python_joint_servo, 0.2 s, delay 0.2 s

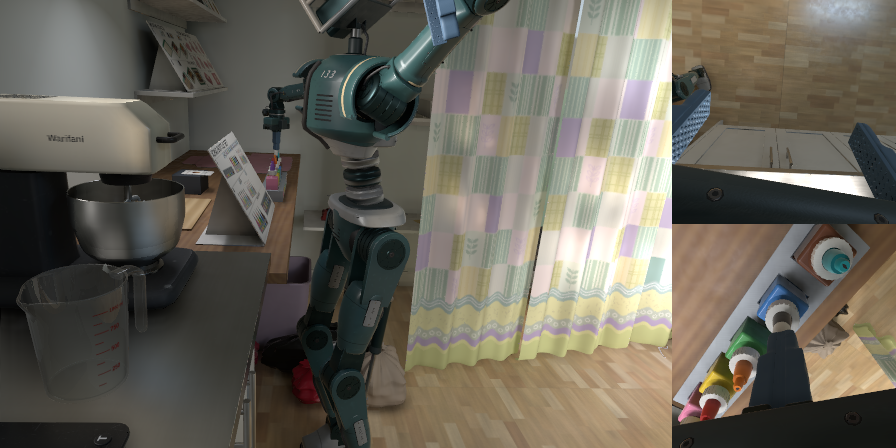R joints 84 126 -98 77 -83 78 7, 60 -731 1021, 0 -1 -100, -83 -55 0, 0. L joints 27 141 -27 80 -64 116 -59, 143 608 1383, -29 13 -95, 42 91 0, 110. Torso joints 496. Base. Camera 533 1240 1321, -34 -89 -30, -94 34 5
right.servo_j([1.458, 2.196, -1.705, 1.341, -1.455, 1.361, 0.115])
right.gripper.move(0.000)
left.servo_j([0.476, 2.458, -0.476, 1.403, -1.109, 2.020, -1.026])
left.gripper.move(0.110)
torso.move(0.496)
base.move(0.000, 0.000, 0.000)

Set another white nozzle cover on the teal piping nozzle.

right.servo_j([1.414, 2.172, -1.623, 1.427, -1.463, 1.358, 0.222])
left.servo_j([0.475, 2.459, -0.475, 1.404, -1.108, 2.020, -1.024])
